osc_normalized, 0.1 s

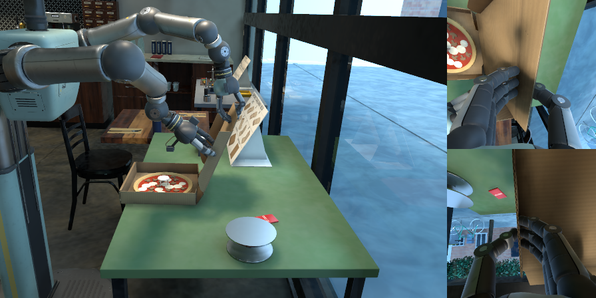R 625 -106 1010, 79 0 -61, 0 100 0, 0, tips 0 -12 144, 23 2 146, 0 3 146, -23 2 145. L 701 4 1107, 24 0 -97, 97 -4 24, 11, tips 0 16 145, 23 -13 147, 0 -12 147, -23 -13 147. Base. Camera 564 -1242 1459, 8 93 -36, 100 -7 4

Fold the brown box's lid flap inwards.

[0.000, 0.000, 0.000, 0.000, 0.000, 0.000, 1.00, 0.000, 0.000, 0.000, 0.000, 0.000, 0.000, 0.000, 0.000, 0.000, 0.000, 0.000, 0.000, 0.000, 0.000, 0.000, 0.000, 0.000, 0.000, 0.88, 0.000, 0.000, 0.000, 0.000, 0.000, 0.000, 0.000, 0.000, 0.000, 0.000, 0.000, 0.000, 0.000, 0.000, 0.000]
